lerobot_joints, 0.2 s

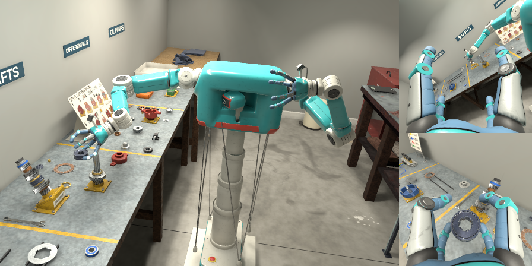R joints 31 79 -39 99 16 -69 -135, 538 -624 274, 62 -66 -43, -72 -25 -64, 73, tips 0 -40 123, 41 0 123, 0 46 123, -46 0 123. L joints 54 41 -3 108 -66 71 -104, 418 115 565, 2 -99 -14, -99 -4 12, 126, tips 0 73 123, 73 0 123, 0 -73 123, -73 0 123. Torso joints 559. Base. Camera 1680 -5 957, -90 -10 -43, -14 99 6
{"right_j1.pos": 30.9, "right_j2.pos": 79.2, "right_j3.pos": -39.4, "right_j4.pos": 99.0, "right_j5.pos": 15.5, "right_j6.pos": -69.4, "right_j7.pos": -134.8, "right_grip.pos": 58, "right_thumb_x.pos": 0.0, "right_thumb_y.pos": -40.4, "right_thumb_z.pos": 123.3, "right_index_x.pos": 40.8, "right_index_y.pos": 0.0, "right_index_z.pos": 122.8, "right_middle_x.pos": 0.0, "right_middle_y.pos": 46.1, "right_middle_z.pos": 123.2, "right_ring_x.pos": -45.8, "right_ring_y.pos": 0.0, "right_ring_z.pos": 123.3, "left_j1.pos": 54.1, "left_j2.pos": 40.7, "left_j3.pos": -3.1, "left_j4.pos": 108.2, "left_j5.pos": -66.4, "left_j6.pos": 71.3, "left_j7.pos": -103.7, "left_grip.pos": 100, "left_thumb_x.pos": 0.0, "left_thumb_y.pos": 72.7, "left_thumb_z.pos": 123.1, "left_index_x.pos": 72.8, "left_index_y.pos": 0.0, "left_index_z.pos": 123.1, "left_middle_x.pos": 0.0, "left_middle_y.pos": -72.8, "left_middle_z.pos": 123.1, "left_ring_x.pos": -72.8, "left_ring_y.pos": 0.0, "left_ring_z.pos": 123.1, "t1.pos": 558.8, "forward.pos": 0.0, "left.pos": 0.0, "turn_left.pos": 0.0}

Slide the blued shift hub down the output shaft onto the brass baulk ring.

{"right_j1.pos": 30.9, "right_j2.pos": 79.1, "right_j3.pos": -39.3, "right_j4.pos": 99.0, "right_j5.pos": 15.6, "right_j6.pos": -69.5, "right_j7.pos": -134.9, "right_grip.pos": 46, "right_thumb_x.pos": 0.0, "right_thumb_y.pos": -41.1, "right_thumb_z.pos": 123.4, "right_index_x.pos": 41.1, "right_index_y.pos": 0.0, "right_index_z.pos": 122.8, "right_middle_x.pos": 0.0, "right_middle_y.pos": 5.1, "right_middle_z.pos": 109.3, "right_ring_x.pos": -4.8, "right_ring_y.pos": 0.0, "right_ring_z.pos": 109.3, "left_j1.pos": 54.0, "left_j2.pos": 40.7, "left_j3.pos": -3.0, "left_j4.pos": 108.2, "left_j5.pos": -66.3, "left_j6.pos": 71.3, "left_j7.pos": -103.8, "left_grip.pos": 100, "left_thumb_x.pos": 0.0, "left_thumb_y.pos": 72.7, "left_thumb_z.pos": 123.1, "left_index_x.pos": 72.8, "left_index_y.pos": 0.0, "left_index_z.pos": 123.1, "left_middle_x.pos": 0.0, "left_middle_y.pos": -72.8, "left_middle_z.pos": 123.1, "left_ring_x.pos": -72.8, "left_ring_y.pos": 0.0, "left_ring_z.pos": 123.1, "t1.pos": 558.8, "forward.pos": -8.8, "left.pos": 0.0, "turn_left.pos": 0.0}
